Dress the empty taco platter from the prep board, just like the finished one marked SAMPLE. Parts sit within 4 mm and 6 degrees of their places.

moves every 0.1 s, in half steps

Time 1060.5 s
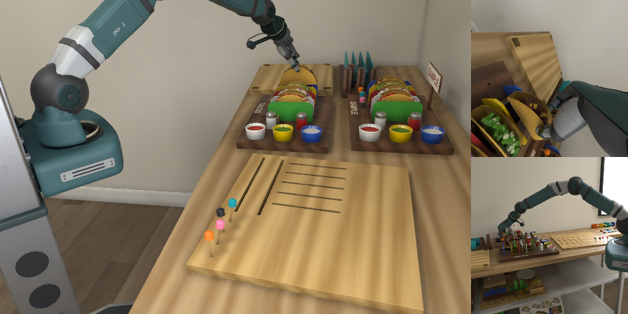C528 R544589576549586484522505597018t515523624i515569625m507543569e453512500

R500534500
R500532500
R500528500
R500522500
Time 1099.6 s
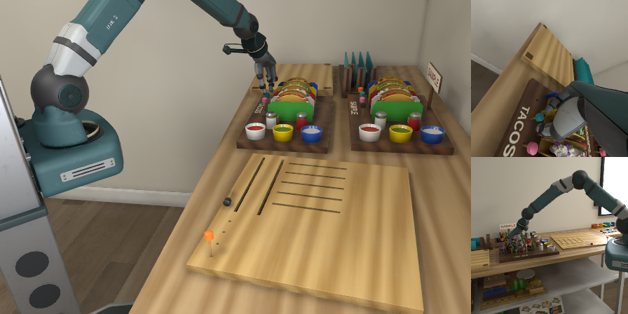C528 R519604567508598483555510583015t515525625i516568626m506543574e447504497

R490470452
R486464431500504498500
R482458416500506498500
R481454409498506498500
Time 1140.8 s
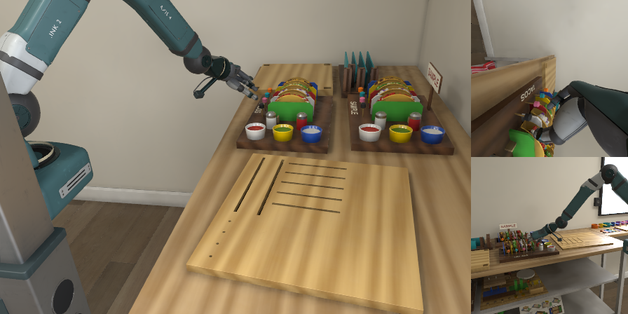C528 R505595541574567504504490599030t515516624i515577625m507544574e424497466

R461446491500496500500
R476464496
R490484498
hold
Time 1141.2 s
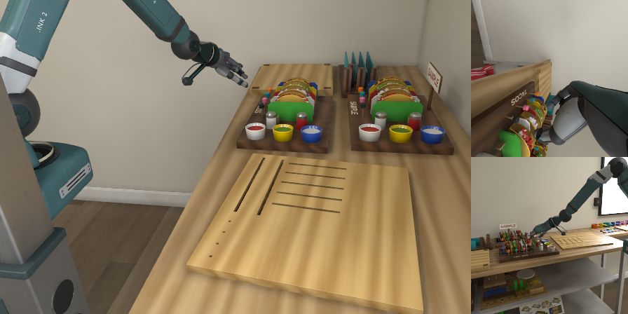C528 R499586540574567505502490599030t515516624i515577625m507544574e418491462

R500500500
hold
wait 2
R502502500501502504500t500506500i500490500
R506506501503506509500
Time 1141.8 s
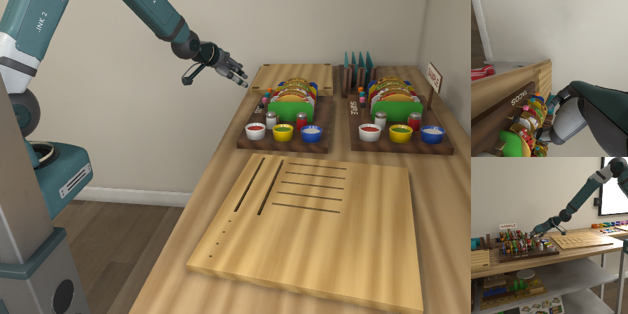C528 R499586540573568505503490599027t515517624i515575625m507544574e418491462

R512510502504510515500i500496500
R515514505506514521500t500504500i500498500
R518516503508518526500t500504500
R520518503508518526500t499500500i500499500
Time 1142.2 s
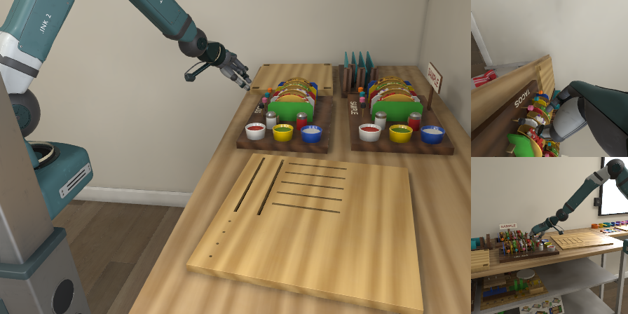C528 R502590541563578501515486598018t515523624i515569625m507544574e421493463

R522518504508520526500t500502500i500498500m500500499
R522516504508520526500t500501500i500501500m499500500
R520518503508520526500t500503500i500498500m500500499
R520518503508522526500t500501500i500501500m500500501
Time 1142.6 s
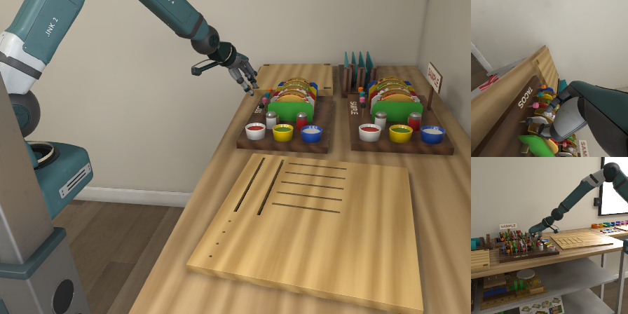C528 R506594541546589498533486593016t515525625i516568625m506544574e425497465

R522518504508522524500t500503500i500498500m500500499
R522518504506522523500t500501500i499500500m500500501
R520518503506522521500
R516516501507520519500t500499500
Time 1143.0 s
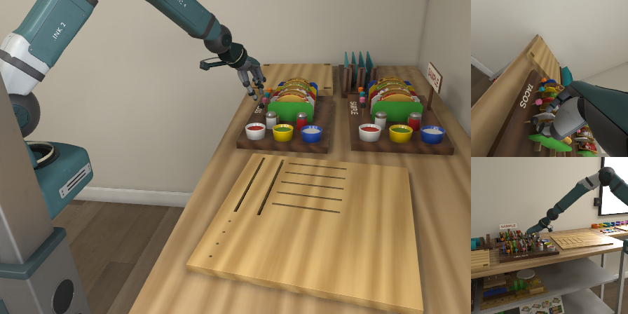C528 R510599542528596496550488586014t515527625i515568625m506544574e430501468

R512512500504514515500
R508506501503508509500
R504504501501504504500
hold
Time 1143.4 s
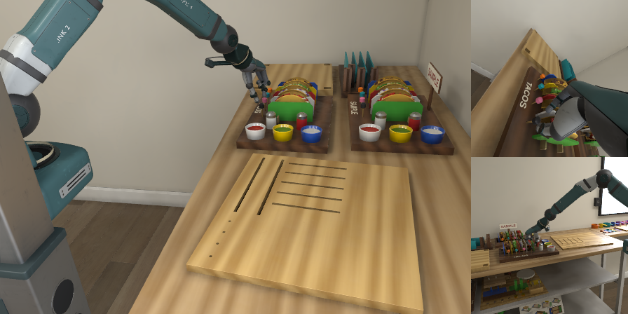C528 R511601542520598496558491581015t515526625i515568625m507544574e432504469

hold
hold
R502506498502502500500
R502514498
R502522500502502500500
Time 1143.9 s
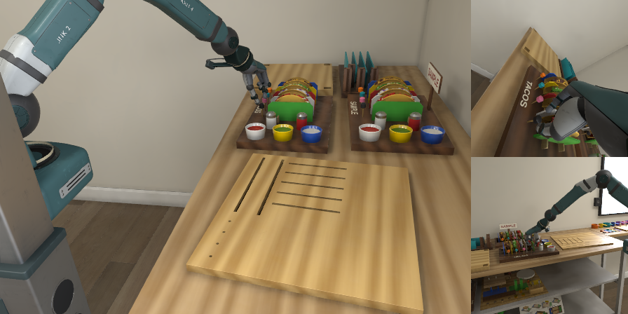C528 R512602542520598497559490580015t515526625i515568625m507544574e433504469

R502524500
R502520500
R500516500
hold
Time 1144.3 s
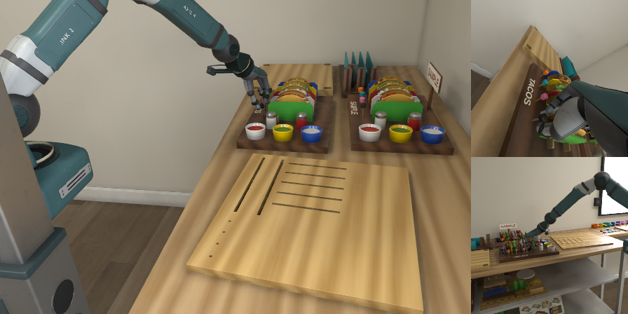C528 R512607542520598497559490580015t515526625i515568625m507544574e434506470

hold
hold
Rt500505500i501495500
hold
Rt499505500i500495500
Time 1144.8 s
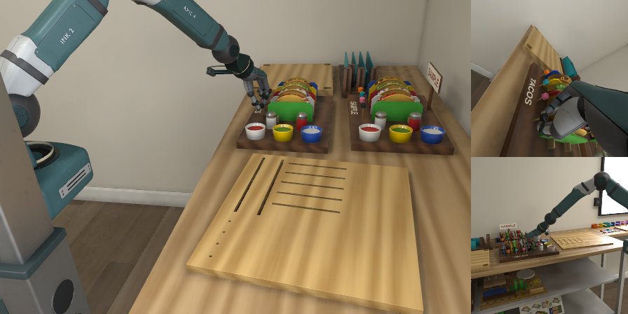C528 R512607542520598497559490580010t515529625i516565625m507544574e434507470

Rt500505500i500496500
Rt500505500i500496500
Rt500505500i500495500
Rt500502499i500498499
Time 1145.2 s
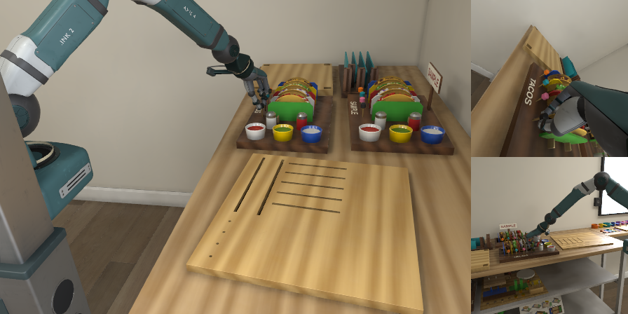C528 R512607542520598497559490580005t515533625i515561626m507544574e434506470

Ri500497499m500500498
R502500502498500502500m500500497
R503496505493498505500i500498499
R505494505490498508500t500503499m500500498
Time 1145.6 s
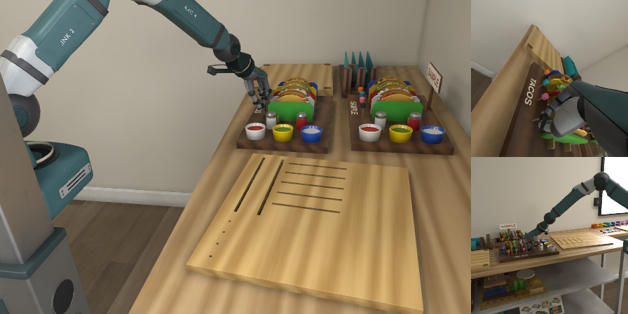C528 R512607542519598496559492580005t515533624i515561625m507544572e434507471

R503496505490500510500
R503498505490500510500
R505496505490498508500
R503498505493498507500
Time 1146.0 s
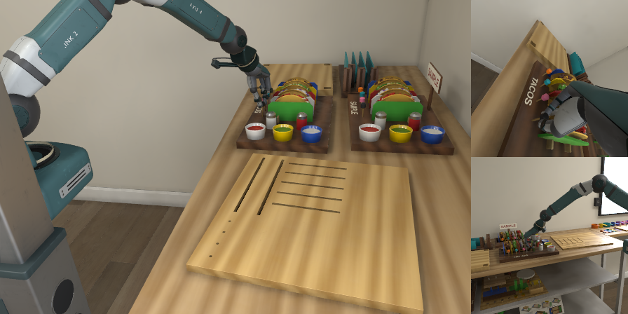C528 R513606543511599488558503581004t515533624i515561625m507544571e436510472

R502498502
hold
hold
hold
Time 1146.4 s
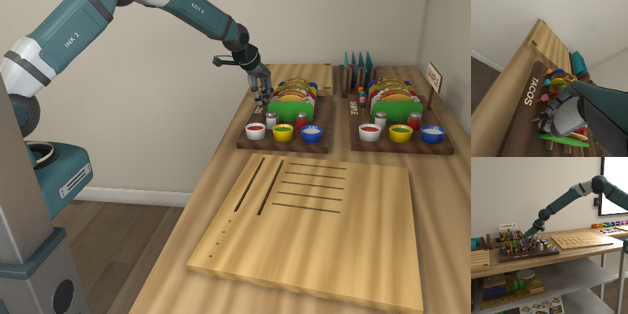C528 R513606544510599487558505581004t515533624i515561625m507544571e436511473

R496502497
R495504495
R497506495
R498508498
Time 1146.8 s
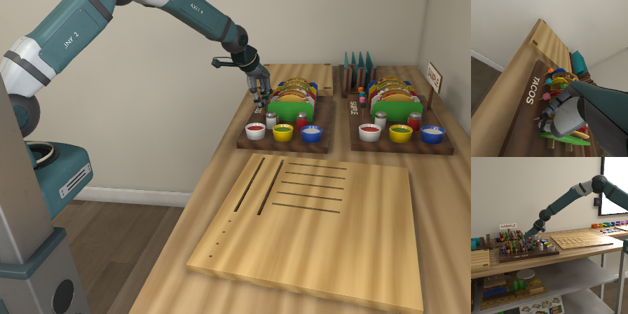C528 R512607543510599487558505581004t515533624i515561625m507544571e436510472

R500506500
hold
hold
Rt500498500i500501500m500499499
Rt500497501
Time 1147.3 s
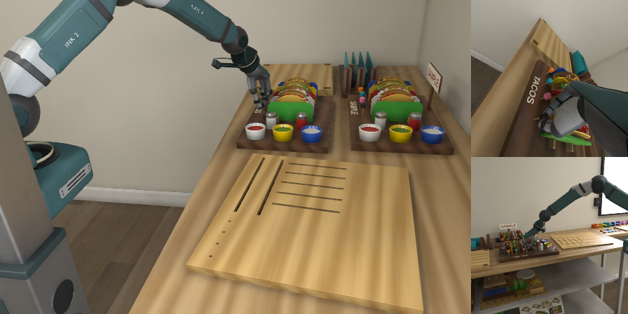C528 R513607543510599487558505581004t515533624i515561625m507544571e436511473

Rt501497501
Rt501497500i500501500
Rt500498500
Rt499498500
Rt499497500
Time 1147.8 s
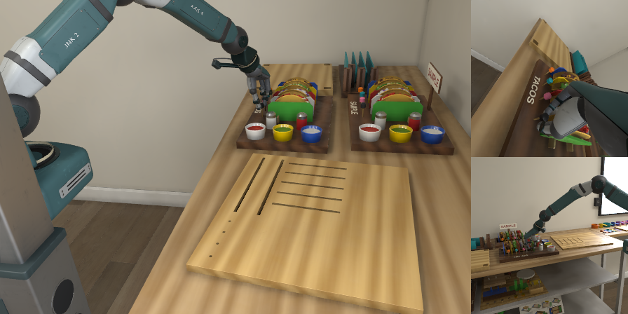C528 R513607543510599487558505581009t515528625i516562625m507543570e436511473

Ri500501500
Rt499498500
Rt499497500
hold
Rt500497500i501501500
Rt501497500i499508501m500499503
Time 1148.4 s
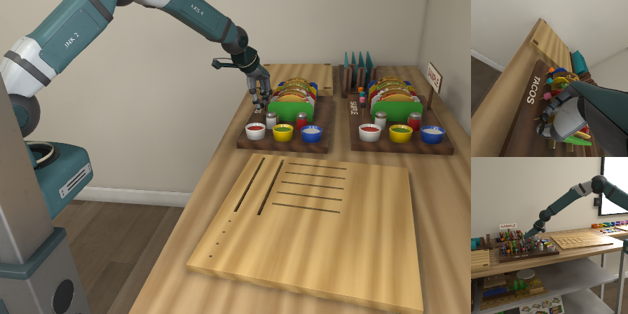C528 R513607543510599487558505581014t514524625i516563625m507543570e436511473

Rt501497500i499509501
Ri499507500m500500502
Rm500501502
hold
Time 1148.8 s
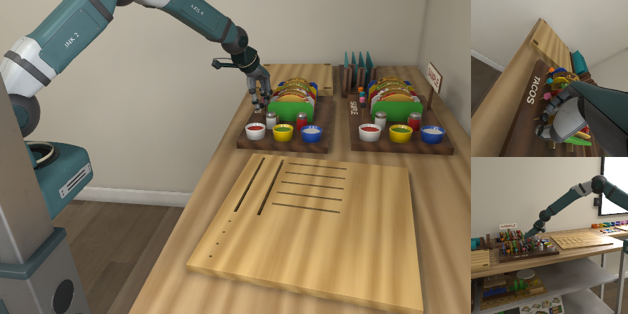C528 R513607543510599487558505581021t515522625i515572626m507543573e436511473

hold
hold
R500496500
R500490500
R500482500
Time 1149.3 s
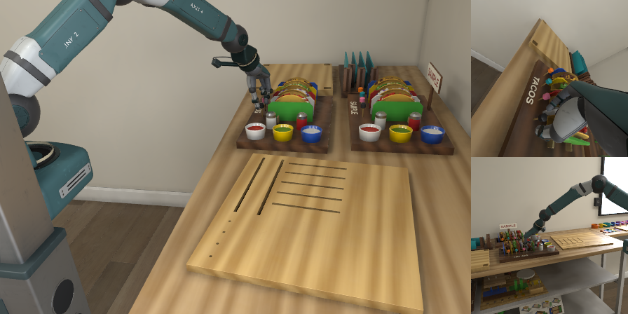C528 R513606543510599487558505581021t515521625i515572625m507543574e436510472

R498474500
R484462497
R468452495500498500500
R457438493500496500500
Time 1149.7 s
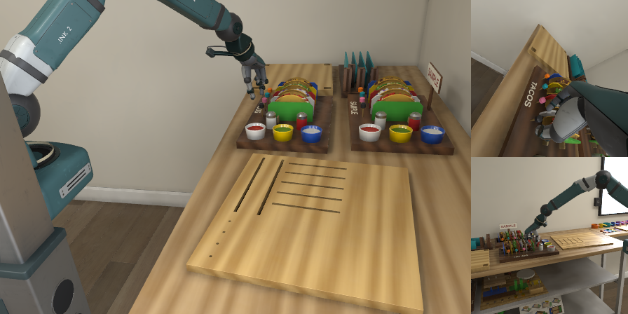C528 R509598542510599487557505582022t515521625i515572625m507543574e432505470

R453434492500496500500
R461446493500496500500
R474464496
R488482498498498502500
